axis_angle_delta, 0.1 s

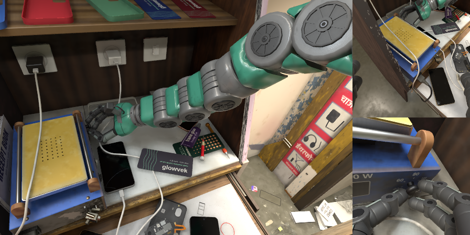R 765 96 41, 51 71 -49, 85 -34 39, 5, tips 0 -13 144, 12 16 147, -12 3 143. L 511 344 256, 45 -58 -68, -80 -60 -1, 126, tips 0 75 145, 12 -74 147, -12 -74 147. Camera 299 137 507, 60 -42 -68, -48 -87 12

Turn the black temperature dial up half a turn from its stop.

right position: 0.1 0.1 0.1; rotation: 0.24 0.97 0.00 10.8; gripper: 0.0; thumb: 0.0 1.0 -0.4; index: 0.0 -1.3 -0.5; middle: 0.0 0.0 0.1
left position: 0.0 0.0 0.0
